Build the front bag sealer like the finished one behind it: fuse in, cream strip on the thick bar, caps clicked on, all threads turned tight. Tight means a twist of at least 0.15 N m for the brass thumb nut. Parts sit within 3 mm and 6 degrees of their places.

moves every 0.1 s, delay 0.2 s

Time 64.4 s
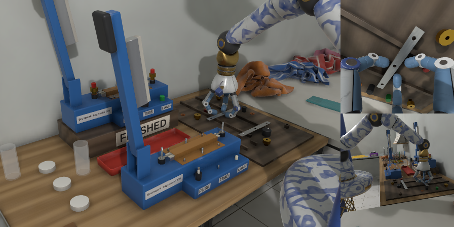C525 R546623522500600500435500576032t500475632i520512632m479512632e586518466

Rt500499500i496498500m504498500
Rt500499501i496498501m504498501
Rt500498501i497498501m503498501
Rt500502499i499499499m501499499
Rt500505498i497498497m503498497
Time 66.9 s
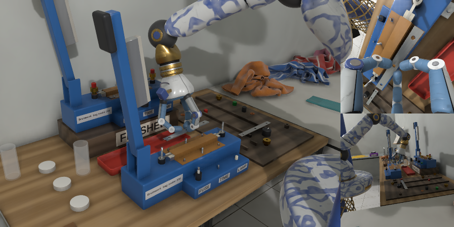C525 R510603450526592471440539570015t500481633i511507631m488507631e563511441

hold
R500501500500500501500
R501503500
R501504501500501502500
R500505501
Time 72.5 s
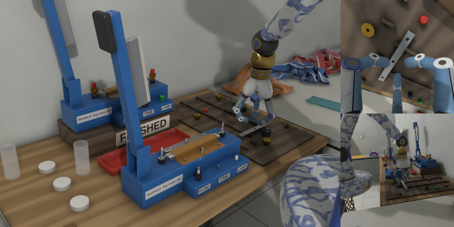C525 R566617495500600500435500576032t500476633i521512633m479512633e597496447

R500509500
R500504500
hold
hold
Rt500502500i499500500m501499500
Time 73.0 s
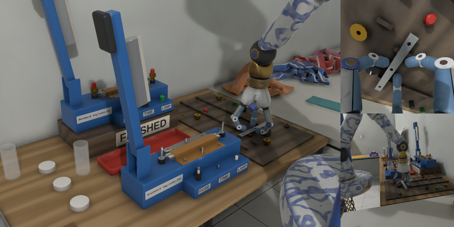C525 R566623495500600500435500576034t500475633i522512633m478513633e595499450

Rt500508500i494497500m506496500
Rt500509500i493496500m508496500
Rt500502499i497498498m503498498
Rt500501498i497498497m503498497
Rt500502499i497498498m503498498
R500499500
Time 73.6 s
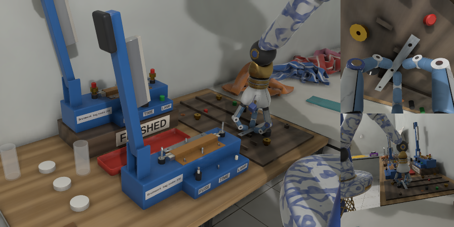C525 R566623495500600500435500576022t500481632i516510632m484510632e595499450

R500490499t500502500
R500477499500499500500t500502499i498498499
R497466496501489501500t500503499i498498499m502498499
R492459491503475502500
R488464484504466502500
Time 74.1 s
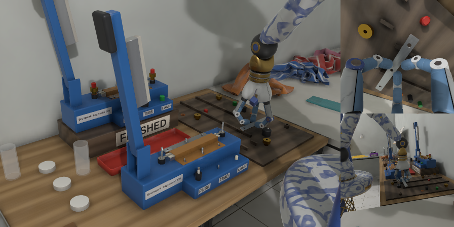C525 R566616494499600501432499573018t500482632i514509631m486509631e597497447

R485473479504463501500i498498500
R483482478504463501500
R483488477505463501500
R483492476506463500500
R483494477506464500500
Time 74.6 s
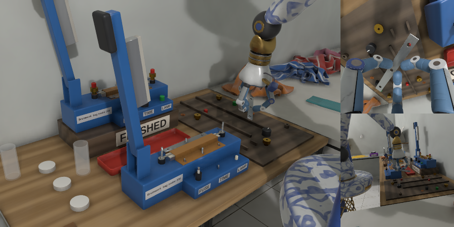C525 R558601484494600507401493516017t500482633i513508631m486508631e602488433

R483496478506464499500
R484496478507464499500
R484496478507463498500
R485496478508463498500
R484497479508464498500
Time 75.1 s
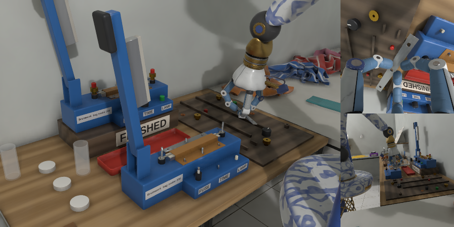C525 R549598471489598514415498447016t500482633i512508631m486508631e604485423

R484496478509464497500
R484496478509465496500
R484496477509464496500
R483496477510464495500
R482496476510465495500
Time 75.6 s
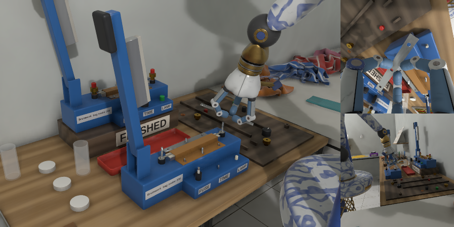C525 R540596459483596521470515406016t500482633i512508631m486508631e604483415

R480496474510465494500
R480496473511466494500
R479503472511467494500
R480513472511469493500
R486520481507478495500
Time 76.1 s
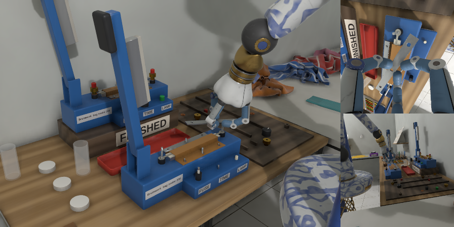C525 R529594445477593528537535414016t500482633i512508631m486508631e603482409

R494522492503491499500
R499515498
R500505499500500500500
hold
R501500501
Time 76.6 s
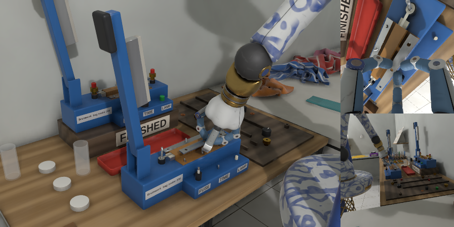C525 R524603438474592530560539430016t500482633i512508631m486508631e595485418

hold
hold
R500501500499500500500
R499503501
R499504502499500500500
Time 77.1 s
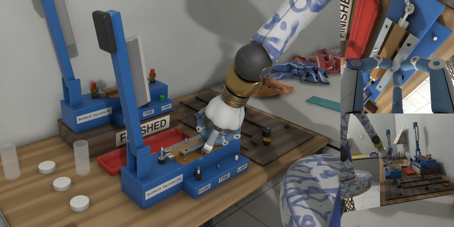C525 R524603438475592530560539430016t500482633i512508631m486508631e595485418

R499505501
R499506501499500500500
R499505500499500500500
R500505500
R501505500
